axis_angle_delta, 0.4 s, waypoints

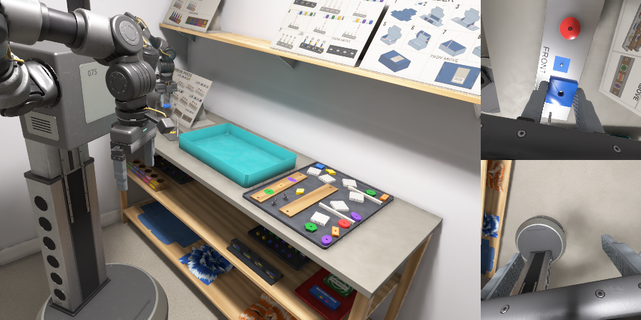R 421 -260 349, 0 0 -100, 13 -99 0, 110. L -132 731 147, 0 0 -100, 57 82 0, 36. Base. Camera 853 -815 733, -29 85 -44, 93 36 9

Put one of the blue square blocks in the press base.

right position: -0.1 0.0 0.1; rotation: -0.31 -0.95 0.05 0.1
left position: -0.2 0.2 -6.5; rotation: -0.26 -0.97 0.01 0.1; gripper: 3.0
base: 0.0 0.0 0.0
